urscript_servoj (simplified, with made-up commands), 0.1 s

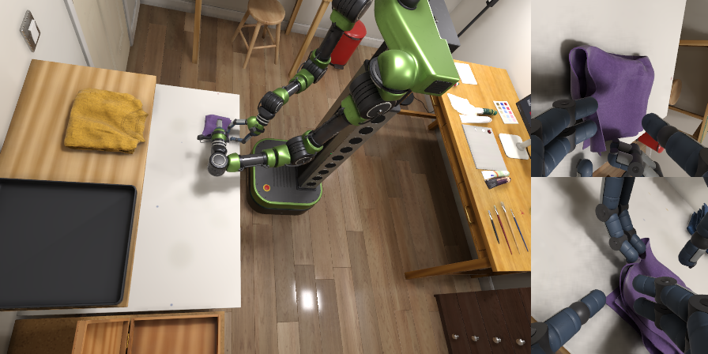R joints -48 -5 107 8 -64 66, 466 116 831, 84 17 -52, 50 -62 60, 24, tips 0 -21 145, 12 20 146, -12 20 147. L joints 14 13 79 88 -106 90, 532 121 856, 0 -73 -68, -4 -68 73, 40, tips 0 29 146, 12 -28 147, -12 -28 146. Torso joints 593. Base. Camera 644 854 2041, -24 -40 -89, -97 3 25
right: servoj([-0.8295, -0.0940, 1.8686, 0.1371, -1.1197, 1.1514])
right: rq_move(207)
right: set_thumb([0.000, -0.021, 0.145])
right: set_index([0.012, 0.020, 0.146])
right: set_middle([-0.012, 0.020, 0.147])
left: servoj([0.2402, 0.2349, 1.3834, 1.5292, -1.8421, 1.5729])
left: rq_move(175)
left: set_thumb([0.000, 0.029, 0.146])
left: set_index([0.012, -0.028, 0.147])
left: set_middle([-0.012, -0.028, 0.146])
set_torso([0.593])
set_base([0.000, 0.000, 0.0000])

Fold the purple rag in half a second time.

right: servoj([-0.8254, -0.1008, 1.8431, 0.1607, -1.0023, 1.2269])
right: rq_move(206)
right: set_middle([-0.012, 0.020, 0.146])
left: rq_move(174)
left: set_middle([-0.012, -0.027, 0.146])
set_base([0.000, 0.000, -0.0002])
